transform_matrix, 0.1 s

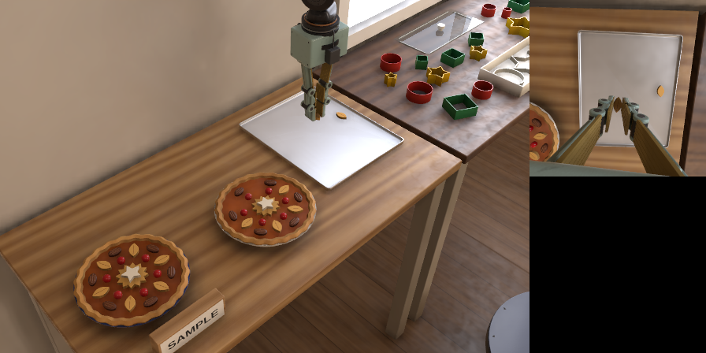R 358 -776 106, -1 0 -100, -99 11 1, 19. Camera 1292 67 998, -49 -55 -67, -74 67 -1
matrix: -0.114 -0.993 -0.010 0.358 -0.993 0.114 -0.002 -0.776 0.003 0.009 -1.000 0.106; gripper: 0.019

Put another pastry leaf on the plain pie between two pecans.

matrix: -0.158 -0.987 -0.004 0.416 -0.987 0.158 0.005 -0.764 -0.004 0.005 -1.000 0.107; gripper: 0.017
